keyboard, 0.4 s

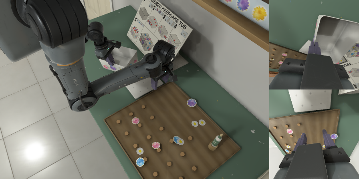R 108 772 603, 1 100 2, 79 -2 61, 58. L -134 802 767, 24 97 0, 47 -12 87, 2. Base. Camera 923, -1 81 59, 100 1 0

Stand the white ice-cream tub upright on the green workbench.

R> d3 f3 s1 k1 q2 L> a4 f29 s6 i2 q1 j10 x1
